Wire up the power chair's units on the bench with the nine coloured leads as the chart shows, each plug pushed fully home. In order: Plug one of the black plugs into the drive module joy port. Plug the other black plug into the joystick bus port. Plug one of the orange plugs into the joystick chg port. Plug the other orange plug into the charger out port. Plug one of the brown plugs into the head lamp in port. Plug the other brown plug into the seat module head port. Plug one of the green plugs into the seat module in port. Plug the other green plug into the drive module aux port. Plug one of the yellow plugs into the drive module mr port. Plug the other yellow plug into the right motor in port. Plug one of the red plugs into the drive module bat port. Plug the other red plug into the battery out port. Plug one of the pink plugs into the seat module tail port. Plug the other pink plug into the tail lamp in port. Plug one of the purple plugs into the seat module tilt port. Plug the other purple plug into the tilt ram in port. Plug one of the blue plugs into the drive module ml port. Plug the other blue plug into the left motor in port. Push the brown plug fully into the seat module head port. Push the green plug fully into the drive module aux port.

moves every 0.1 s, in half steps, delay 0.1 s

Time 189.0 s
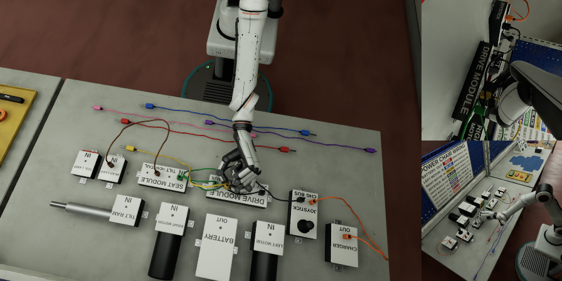C568 R512719295437541434571496430001t521549655i526580657m509564589r486561580l469560572e527605420

hold
R497508503502500500500t503509496i502491496
R500496502t500499500i500499500
R498496500i500501500
Rt499498500i499502500
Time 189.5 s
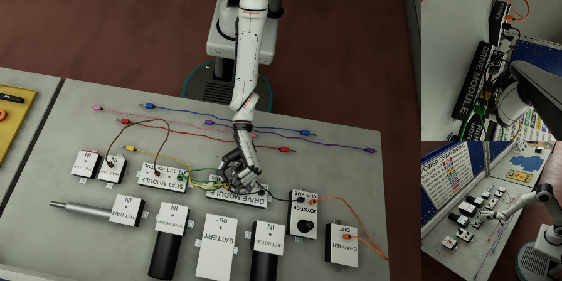C568 R512718295437542434571496430002t522549655i526580657m509564589r486561580l469560572e527604421

R500498502500500502500t500498500i500503500
R500498502503500505500t500497500i500503500
R500506502505500505500t501494500i499508500m500499506r500497504l501497503
R497512503505500505500t502496500m500499508r500496505l500498504
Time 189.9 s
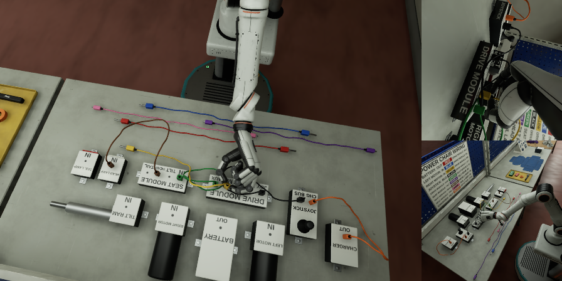C568 R512718295436541435571499430006t521546655i526584657m509564589r486561580l469560572e528604421

R497516503t502498500m500500508r500497510l501497508
R499516504t502501499i500501499m500500508l500499505
R499510504m500500503r500499505
Rt501501500m500500503r500500503l500500502
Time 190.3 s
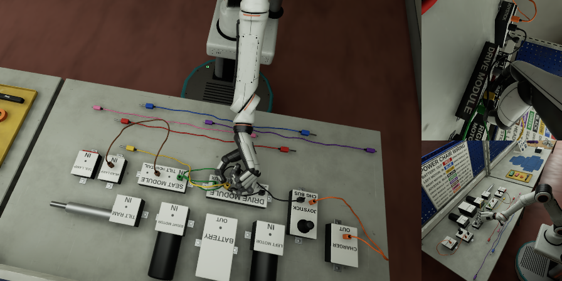C568 R511722295436541436571502430012t523543655i525590657m509563600r486557590l469556580e528606419

Ri500499500m500500503r500500503l501500502
Rr500500503l501500502
Rt500502500i500497500m500499504l501499503
Rt500505500i500495500
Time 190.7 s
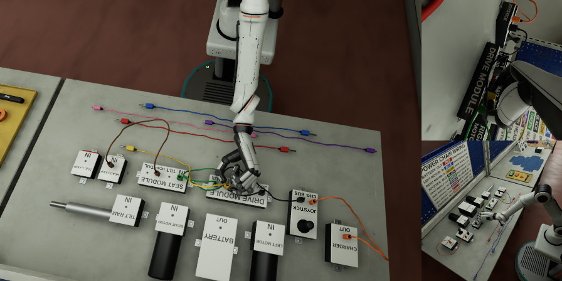C568 R511722295436541436571502430011t524544655i525590657m509562603r486557593l469556582e528606419

hold
Ri501495500
Rt501498500i501495500
Ri501495500
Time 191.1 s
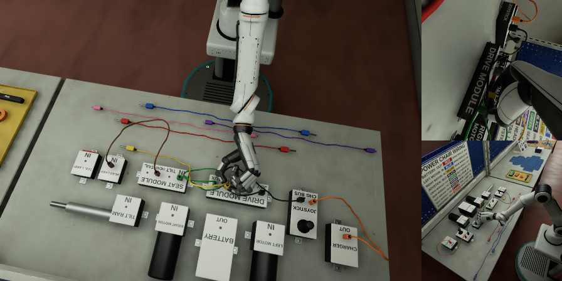C568 R511722295436541436571502430004t524547655i525585657m509561605r486557594l470555584e528606419

R500500502t501503498i501496498m500501500
Rt501511496i501491495m500500496r500501497l500501497
Rt502518493i503485492m500499495r500500496l501501496
Rt502518492i503484491m500500495r500500496
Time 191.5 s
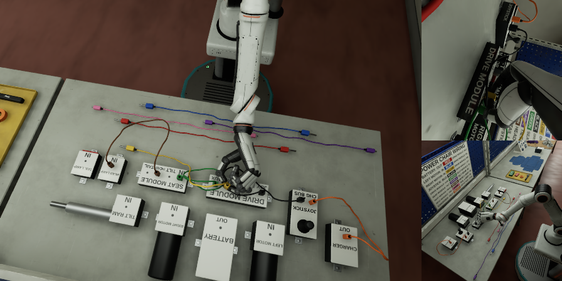C568 R511722295436541436571502430003t524548654i526582656m509562603r486557592l470556583e528606419

Rm500500495r500500496l501501496
Rm500500495r500500496
Rm500500496r500501496l501501497
Rm500500496r500501496l500501497
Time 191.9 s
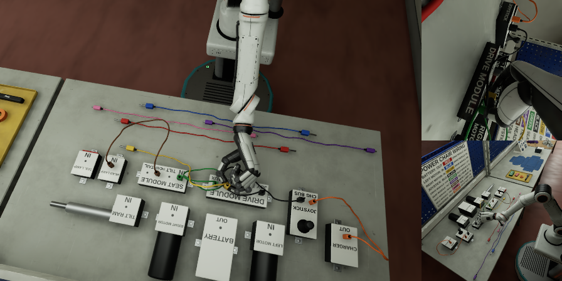C568 R511722295436541435571502430002t524549654i526582657m509561597r486557587l470557578e528606419

R500498502i503483491m500500496r500501496l500501497
R500494502m500500496r499501496l500501497
R500488502
R500480502m500501497r499501497l500501498
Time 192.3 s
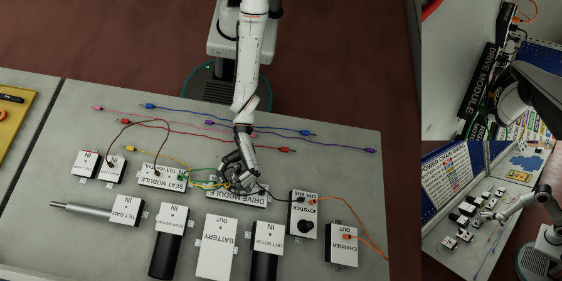C568 R511722295436542436571502430002t525549654i526582657m509562592r486558582l470558574e528605420

R500472502
R500468502t501517492m500502498r500502498
R500468502
R499480504
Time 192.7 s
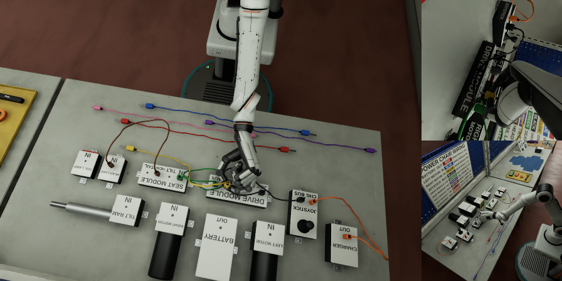C568 R511717295436541435572502430002t525549654i526582657m509563589r486559580l469559573e528603423

R500488502
hold
R498496502
hold
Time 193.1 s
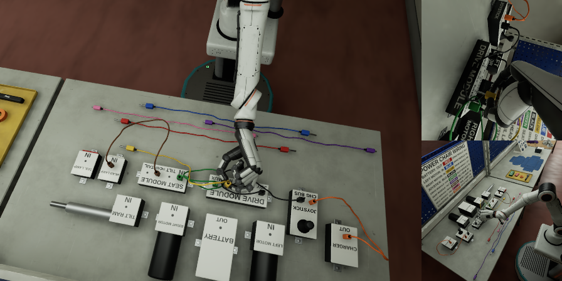C568 R511715295436541435571502430003t525549654i526582657m509564589r486560580l469559572e528602424

hold
R507498508498514500500
R514498513498528500500
R517500516498534500500
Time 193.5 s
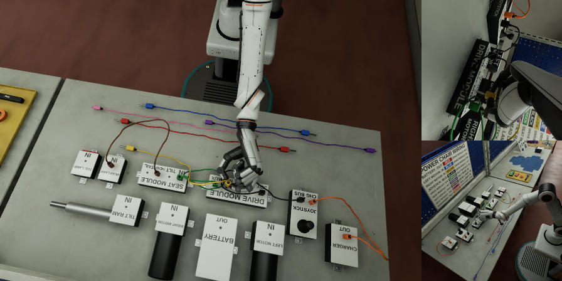C568 R512714297430541442564501423003t525549654i526582657m509564589r486560580l469559572e531602424

R515502517498536500500
R510502512498532500500
R503498505498526502500
R495498497500516502500
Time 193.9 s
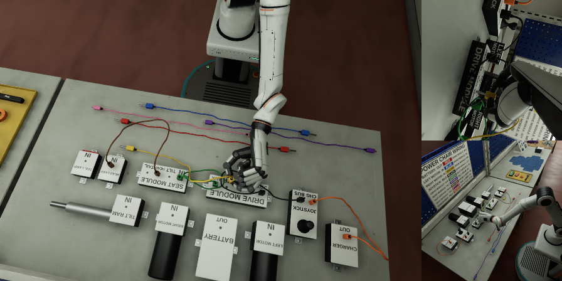C568 R514715300419541459545500411003t525549654i526582657m509564589r486560580l469559572e537605421

R488498489
R486498487
R486498487
R490496492
